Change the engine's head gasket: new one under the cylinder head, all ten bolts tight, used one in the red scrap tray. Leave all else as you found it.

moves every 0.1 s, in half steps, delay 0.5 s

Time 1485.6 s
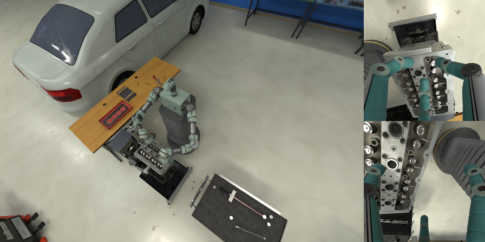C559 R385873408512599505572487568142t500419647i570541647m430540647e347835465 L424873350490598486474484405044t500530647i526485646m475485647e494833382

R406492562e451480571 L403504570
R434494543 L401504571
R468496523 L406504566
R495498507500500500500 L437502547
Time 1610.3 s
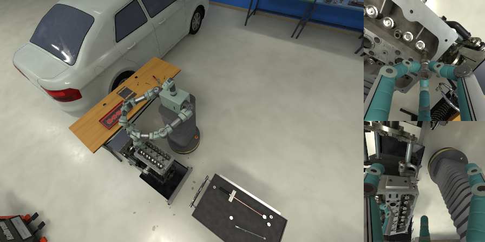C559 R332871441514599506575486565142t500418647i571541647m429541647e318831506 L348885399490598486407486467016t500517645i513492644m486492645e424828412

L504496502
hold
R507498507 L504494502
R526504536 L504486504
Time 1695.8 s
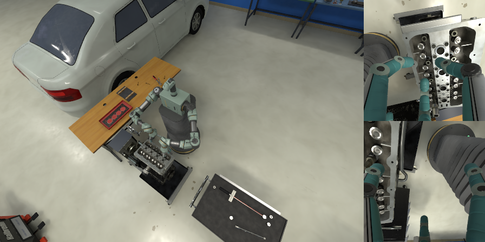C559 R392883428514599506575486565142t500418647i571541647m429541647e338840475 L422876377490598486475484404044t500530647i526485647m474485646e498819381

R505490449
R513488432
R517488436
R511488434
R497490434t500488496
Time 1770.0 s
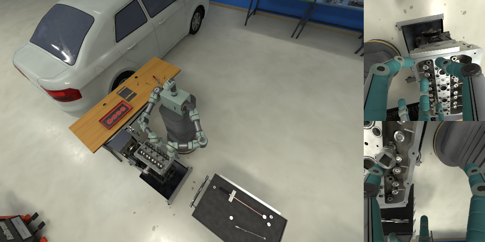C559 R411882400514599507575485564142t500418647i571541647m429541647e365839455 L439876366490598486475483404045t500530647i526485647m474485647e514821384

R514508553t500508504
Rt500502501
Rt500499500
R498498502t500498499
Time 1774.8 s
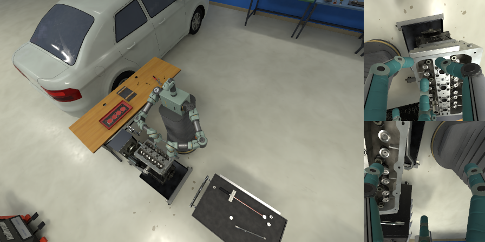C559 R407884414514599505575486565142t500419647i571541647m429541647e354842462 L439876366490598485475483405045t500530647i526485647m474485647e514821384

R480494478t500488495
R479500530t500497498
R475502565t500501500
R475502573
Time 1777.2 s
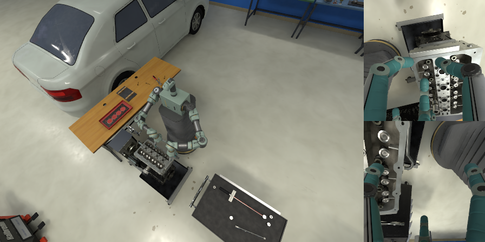C559 R407884415514599505575486565142t500419647i571541647m429541647e353843462 L439876366490598485475483405045t500530647i526485647m474485647e514821384

R505494475
R511492449
R517490436
R519492436
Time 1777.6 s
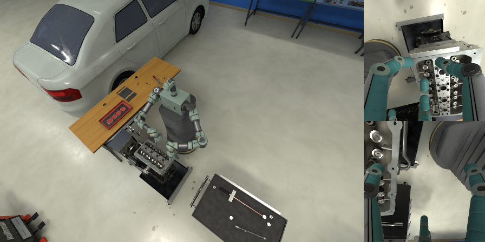C559 R407885416514599506575486565142t500418647i571541647m429541647e353843463 L438876366490598485475483404045t500530647i526485647m474485647e514821384

R511488434
R495490434t500488496
R481494476t500487495
R479500530t500496498
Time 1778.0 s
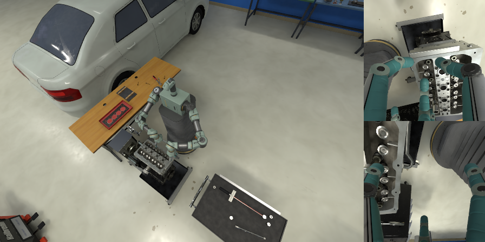C559 R408884411514599506575485564142t500419647i571541647m429541647e356842461 L438876366490598485475483405045t500530647i526485647m474485647e514821384

R475502565t500501500
R475502573
R489504571t500505502e457522533
R509508567t500509504
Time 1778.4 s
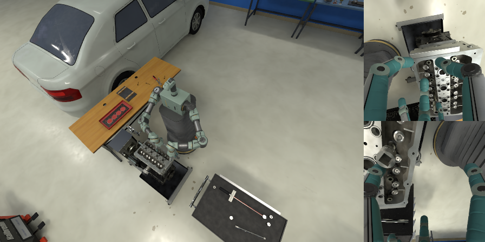C559 R411883399514599507575485564142t500418647i571541647m429541647e365840455 L439876366490598486475483404045t500530647i526485647m474485647e514821384

R519504524t500507504
R517496474t500502501
R520490442t500499500
R520490438t500498499
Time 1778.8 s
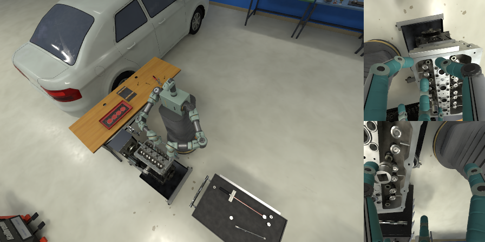C559 R406884408513599505575487565142t500412644i571541647m429541647e358841459 L438876366490598485475483405045t500530647i526485647m474485647e514821383

R511488434t500493497
R493490436t500487495
R479494476t500486495
R477500529t500495498
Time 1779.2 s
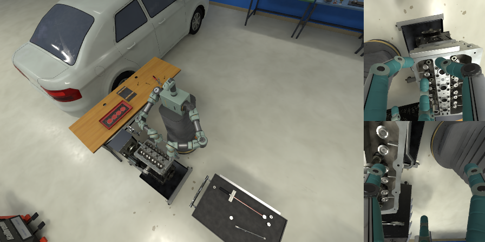C559 R409884409514599506575485564142t500425649i571541647m429541647e358842459 L439876366490598485475483404045t500530647i526485647m474485647e514821384

R475502565t500501501
R475504573t500503501
R492506573t500505502
R509508567t500509504e472518523
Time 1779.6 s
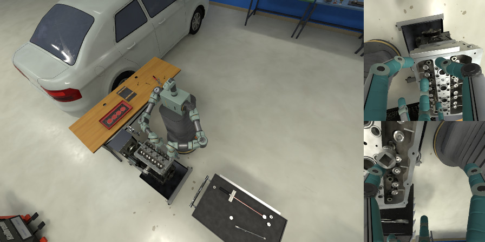C559 R411883399514599507575485564142t500418647i571541647m429541647e365840455 L439876366490598486475483404045t500530647i526485647m474485647e514821384

R519502524t500507503e504514502
R517496472t500501500
R520490440
R519490436t500498499
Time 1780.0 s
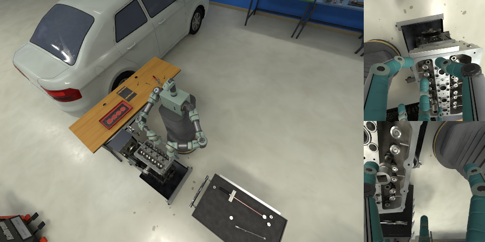C559 R406884410514599505575486565142t500414645i571541647m429541647e355842460 L438876366490598485475483405045t500530647i526485647m474485647e514821383

R509488435t500494498
R493490436t500488496
R480496478t500488496
R479498530t500496499
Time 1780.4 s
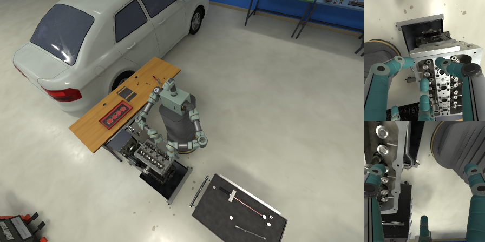C559 R409884409514599506575485564142t500424649i571541647m429541647e358843459 L439876366490598485475483404045t500530647i526485647m474485647e514821384

R475502565t500501500
R475502571
R489506571
R509508567t500509504e470520525
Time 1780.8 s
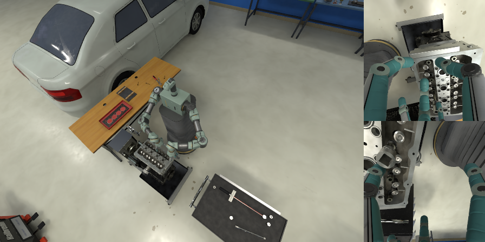C559 R410883399514599507575485564142t500417646i571541647m429541647e366840454 L439876365490598486475484404045t500530647i526485647m474485647e514821383

R519502524t500508503
R519496474t500502501
R520490442t500499500
R520490438
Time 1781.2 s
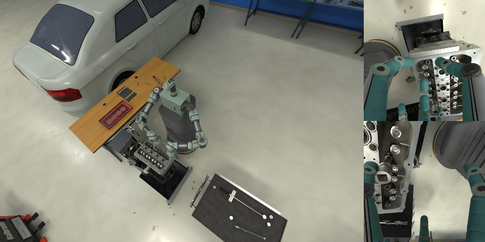C559 R406884408513599505575487565142t500412644i571541647m429541647e358842459 L438876366490598485475483405045t500530647i526485647m474485647e514821383

R509488433
R493490436t500487495
R480496478t500487495
R479500530t500495498
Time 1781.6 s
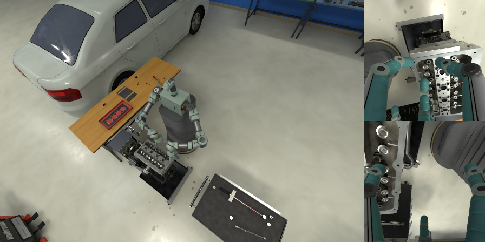C559 R409884410514599506575486564142t500421648i571541647m429541647e356843461 L439876366490598485476483404045t500530647i526485647m474485647e514821384

R475502565t500501500
R475502571t500503501e447520536
R489506571
R509508567t500509504
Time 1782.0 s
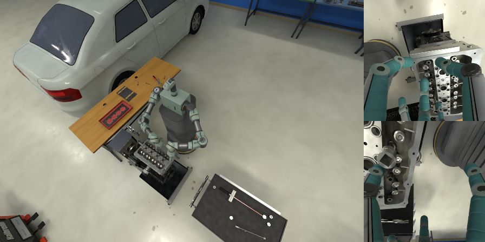C559 R411883399514599507575485564142t500418647i571541647m429541647e365841455 L439876366490598486475483404045t500530647i526485647m474485647e514821384

R519502524t500508503
R517496474t500502501
R518492440t500499500
R519492436
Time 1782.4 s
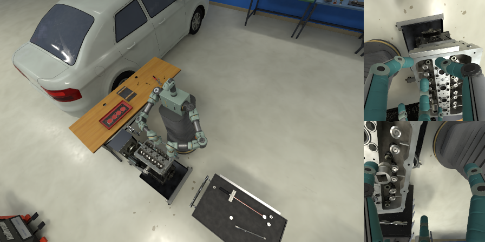C559 R406884409513599505575486565142t500414645i571541647m429541647e356843460 L438876366490598485475483405045t500530647i526485647m474485647e514821383

R509488435t500494498
R493488436t500487495
R482494478t500488495
R479500530t500496499
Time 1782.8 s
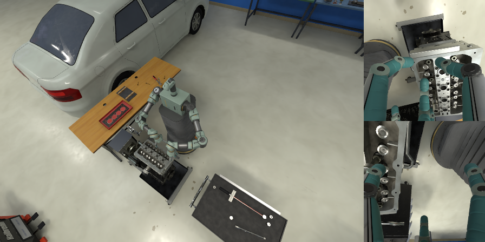C559 R409885410514599506575486565142t500420648i571541647m429541647e356843461 L439876366490598485476483404045t500530647i526485647m474485647e514821384

R477502565t500501501e447520534
R475502573t500503501e447522536
R489506571
R507508572t500510504
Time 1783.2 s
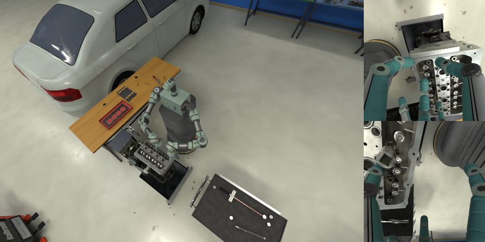C559 R410883399514599507575485564142t500418647i571541647m429541647e365841455 L439876366490598486475483404045t500530647i526485647m474485647e514821384

R514506553t500508503
Rt500502501
R501500508t500499500
hold
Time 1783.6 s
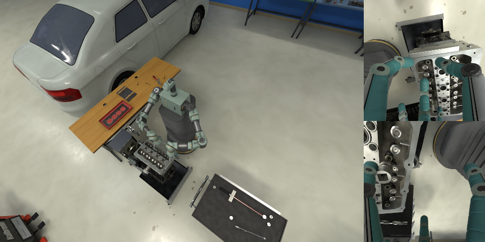C559 R406884408513599505575487565142t500411644i571541647m429541647e358842459 L438876366490598485475483405045t500530647i526485647m474485647e514821383

hold
R503494476
R511490451
R519488434
